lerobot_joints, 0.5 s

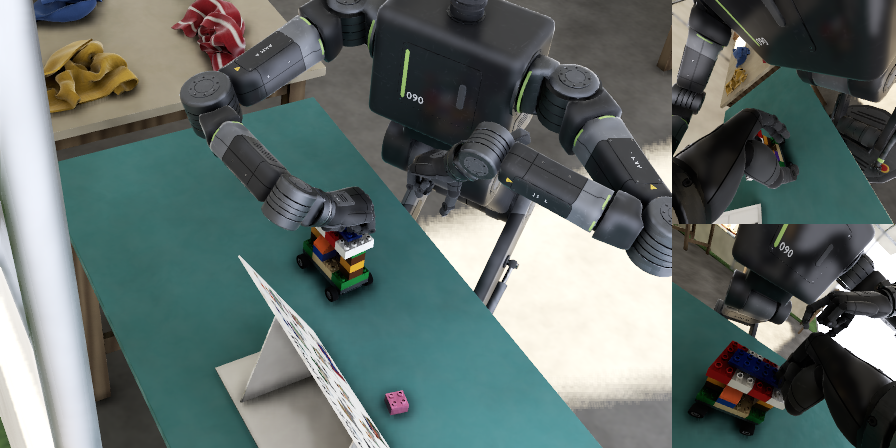R joints 77 22 -78 88 128 -96 -83, 325 -23 153, -29 5 -95, -86 42 29, 0, tips 21 44 80, 17 47 124, 6 44 74, -10 40 66, -22 39 60. L joints 87 52 -77 141 110 -65 -28, 219 83 203, 0 0 -100, 41 91 0, 44, tips 15 -17 124, 23 -76 126, 7 -77 125, -10 -40 66, -21 -40 59. Torso joints 260. Base. Camera 1445 511 1341, -65 -33 -69, -52 85 8
{"right_j1.pos": 77.0, "right_j2.pos": 22.1, "right_j3.pos": -78.4, "right_j4.pos": 88.5, "right_j5.pos": 128.2, "right_j6.pos": -95.9, "right_j7.pos": -83.5, "right_grip.pos": 0, "right_thumb_x.pos": 21.4, "right_thumb_y.pos": 44.2, "right_thumb_z.pos": 80.5, "right_index_x.pos": 17.4, "right_index_y.pos": 46.6, "right_index_z.pos": 124.1, "right_middle_x.pos": 6.3, "right_middle_y.pos": 43.8, "right_middle_z.pos": 74.4, "right_ring_x.pos": -10.1, "right_ring_y.pos": 39.9, "right_ring_z.pos": 66.0, "right_little_x.pos": -22.4, "right_little_y.pos": 39.1, "right_little_z.pos": 59.7, "left_j1.pos": 87.0, "left_j2.pos": 52.2, "left_j3.pos": -77.3, "left_j4.pos": 140.7, "left_j5.pos": 109.6, "left_j6.pos": -64.7, "left_j7.pos": -28.4, "left_grip.pos": 46, "left_thumb_x.pos": 15.0, "left_thumb_y.pos": -17.5, "left_thumb_z.pos": 124.3, "left_index_x.pos": 23.4, "left_index_y.pos": -76.0, "left_index_z.pos": 125.6, "left_middle_x.pos": 6.6, "left_middle_y.pos": -76.5, "left_middle_z.pos": 125.2, "left_ring_x.pos": -9.7, "left_ring_y.pos": -40.1, "left_ring_z.pos": 66.0, "left_little_x.pos": -21.2, "left_little_y.pos": -39.6, "left_little_z.pos": 59.3, "t1.pos": 260.2, "forward.pos": 0.0, "left.pos": 0.0, "turn_left.pos": 0.0}

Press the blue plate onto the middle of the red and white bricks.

{"right_j1.pos": 75.5, "right_j2.pos": 22.3, "right_j3.pos": -79.1, "right_j4.pos": 88.0, "right_j5.pos": 126.6, "right_j6.pos": -95.5, "right_j7.pos": -84.8, "right_grip.pos": 0, "right_thumb_x.pos": 21.3, "right_thumb_y.pos": 44.2, "right_thumb_z.pos": 80.5, "right_index_x.pos": 17.3, "right_index_y.pos": 47.9, "right_index_z.pos": 124.2, "right_middle_x.pos": 6.3, "right_middle_y.pos": 43.8, "right_middle_z.pos": 74.3, "right_ring_x.pos": -10.1, "right_ring_y.pos": 39.6, "right_ring_z.pos": 66.6, "right_little_x.pos": -22.4, "right_little_y.pos": 39.1, "right_little_z.pos": 59.6, "left_j1.pos": 87.0, "left_j2.pos": 52.1, "left_j3.pos": -77.3, "left_j4.pos": 140.4, "left_j5.pos": 109.7, "left_j6.pos": -64.8, "left_j7.pos": -28.6, "left_grip.pos": 46, "left_thumb_x.pos": 15.0, "left_thumb_y.pos": -17.0, "left_thumb_z.pos": 124.3, "left_index_x.pos": 23.4, "left_index_y.pos": -75.9, "left_index_z.pos": 125.6, "left_middle_x.pos": 6.7, "left_middle_y.pos": -76.6, "left_middle_z.pos": 125.1, "left_ring_x.pos": -9.7, "left_ring_y.pos": -40.1, "left_ring_z.pos": 65.9, "left_little_x.pos": -21.4, "left_little_y.pos": -39.5, "left_little_z.pos": 58.8, "t1.pos": 259.6, "forward.pos": 0.1, "left.pos": 0.1, "turn_left.pos": 0.0}
